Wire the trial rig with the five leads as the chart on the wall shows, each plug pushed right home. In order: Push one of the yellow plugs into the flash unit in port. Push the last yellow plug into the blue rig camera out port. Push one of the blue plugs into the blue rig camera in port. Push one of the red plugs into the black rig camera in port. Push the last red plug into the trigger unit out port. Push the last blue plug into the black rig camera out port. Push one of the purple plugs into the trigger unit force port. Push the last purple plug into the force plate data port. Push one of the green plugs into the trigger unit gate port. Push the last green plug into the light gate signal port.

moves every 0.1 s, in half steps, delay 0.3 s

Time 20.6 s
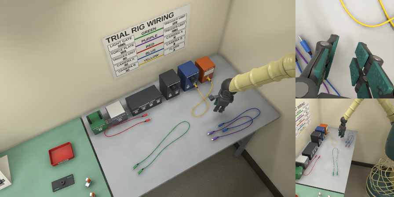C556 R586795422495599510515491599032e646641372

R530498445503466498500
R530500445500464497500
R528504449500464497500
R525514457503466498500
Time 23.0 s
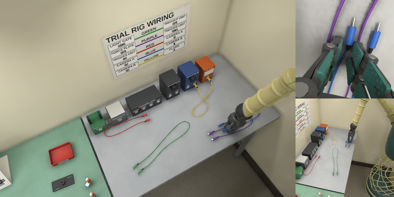C556 R600811399495599510463488592020e638642368

R498500501501500502480
hold
R500500500
hold
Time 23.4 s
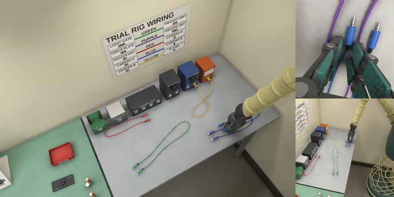C556 R600811399495599511463488592020e638642368

R500494500
R497470502500504500500
R493444508498508501500
R482436519498518501500e561476500
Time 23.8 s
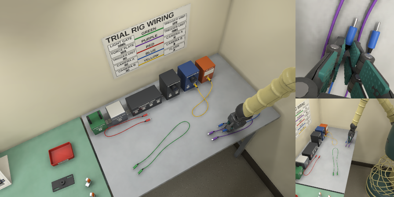C556 R600811399494599511463488592011e638641367

R472444532496530501500e541486500
R464464541496536501500e514498504
R460480542497536502500
R461490544498536501500
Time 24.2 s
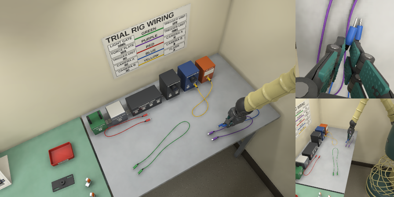C556 R597800402494599511473488596011e647637366

R461496547498536501500
R458500546498536501500
R459500545498536504500
R461500544498536504500
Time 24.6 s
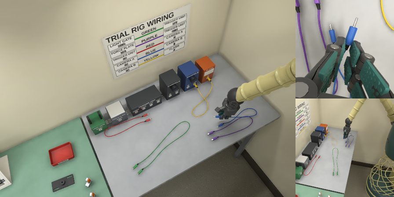C556 R589795412496599509501491600011e647638368

R462500546498536501500
R461500547498536501500
R459500545500536503500
R459500545498536504500
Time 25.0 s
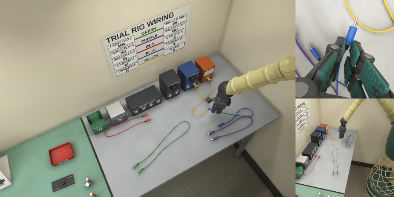C556 R579795424497600508532493594011e638644371

R459500545497536502500
R459500545498536501500
R459500545500536503500
R461504547500536503500
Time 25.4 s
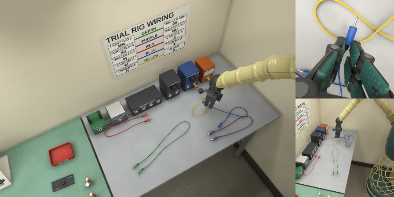C556 R570795434498600506557496582011e630651373

R462508551497536502500
R463518553497534502500
R467524549500530503500
R474522538501522502500
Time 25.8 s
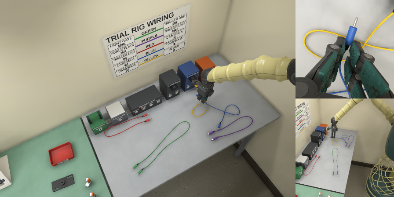C556 R561796445498600505578498563011e622659375

R484516528501514502500
R492510516501508502500
hold
R499498498500500500500
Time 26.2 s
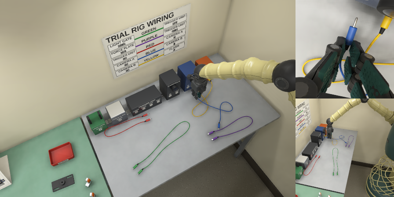C556 R555801453498600504587500549011e617667378

hold
hold
R493502508
R487504513
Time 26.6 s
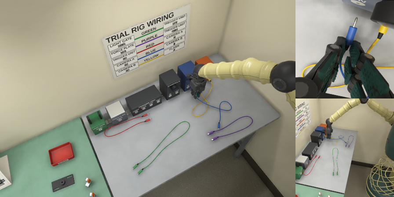C556 R554801454498600505588500547011e616669379

R486506511
R492504509
R495502507
R497502505
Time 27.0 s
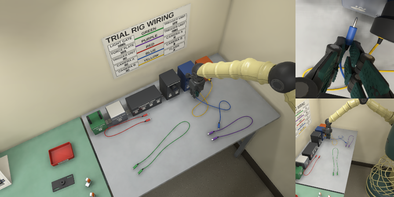C556 R552802457498600504588500547011e615672380

R498502504
R498502504
R497500505
R495498507
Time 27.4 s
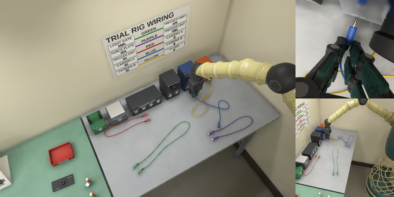C556 R552803458498600504588500547011e614674381

hold
R498498501
hold
hold
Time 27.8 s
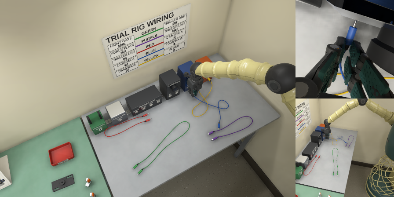C556 R551803459498600504588500547011e614675381

R497498505
R493500511
R493500513
R493500513
R491500517
R491502517
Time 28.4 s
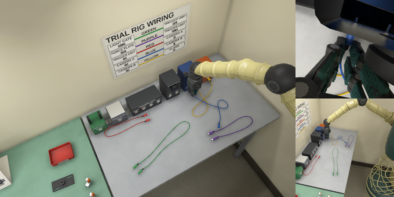C556 R550803460498600504588500547011e614676382

R493502513
hold
hold
hold
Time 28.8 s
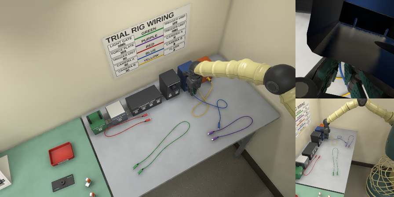C556 R550803462498600505589500547012e613677382

R498500501
R500502497
R502502496
hold
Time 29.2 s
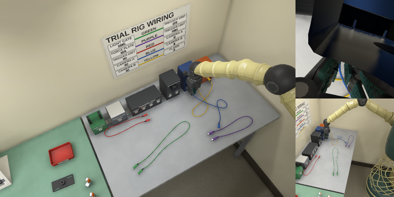C556 R550803462497600506588499547011e613677382

hold
R500502497
R500502497496500498515
R500502497497500500509
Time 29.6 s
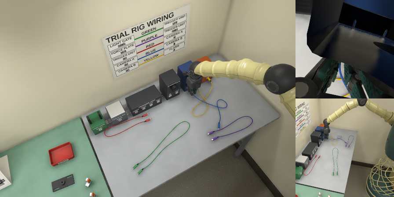C556 R550803462497600506588500547011e613676382

hold
hold
R500498497499500498510
R507482487
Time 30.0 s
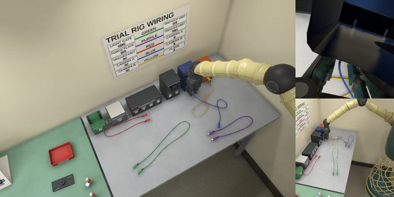C556 R550803461497600505588500547020e614677382

R515458470500500500540
R531442449500504500540
R547442437500510500540
R561456436497520500540
